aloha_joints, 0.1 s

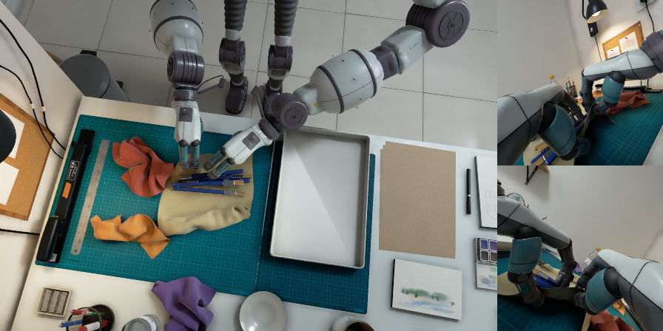R joints 9 13 -18 113 -16 -36 27, 639 -109 58, 54 5 -84, 83 9 55, 0, tips 21 51 151, 29 67 154, 6 65 153. L joints 42 38 -64 101 -4 -15 69, 626 -47 39, 25 -55 -79, -79 36 -50, 40, tips 21 -27 153, 30 -88 154, 6 -88 154. Torso joints 529. Base. Camera 924 78 1038, -29 -3 -96, -14 99 1
[0.738, 0.656, -1.119, 1.767, -0.067, -0.270, 1.200, 0.34, 0.021, -0.027, 0.153, 0.030, -0.088, 0.154, 0.006, -0.088, 0.154, 0.152, 0.231, -0.314, 1.973, -0.278, -0.626, 0.473, 0.00, 0.021, 0.051, 0.151, 0.029, 0.067, 0.154, 0.006, 0.065, 0.153, 0.529, 0.000, 0.000, 0.000]

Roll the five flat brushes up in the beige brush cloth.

[0.739, 0.654, -1.115, 1.772, -0.096, -0.305, 1.219, 0.34, 0.021, -0.027, 0.153, 0.030, -0.088, 0.154, 0.006, -0.088, 0.155, 0.151, 0.231, -0.314, 1.973, -0.278, -0.625, 0.473, 0.00, 0.023, 0.059, 0.148, 0.029, 0.059, 0.151, 0.006, 0.064, 0.152, 0.529, 0.000, 0.000, 0.000]
